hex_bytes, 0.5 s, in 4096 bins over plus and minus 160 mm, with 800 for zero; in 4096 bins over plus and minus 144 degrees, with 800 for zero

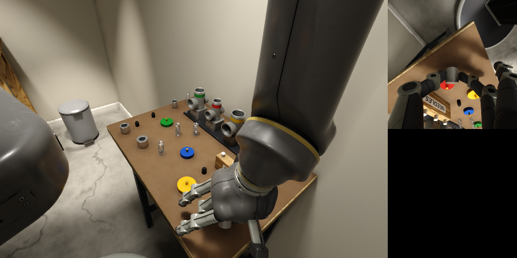R 83 414 220, -9 98 17, -100 -9 -1, 25, tips 0 -26 175, 30 98 175, 0 22 177, -30 95 176. Camera 458, 2 61 79, 100 -3 0

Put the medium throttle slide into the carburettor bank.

7FB85980F7F78B780AEFF800800800800800800800800800800800800
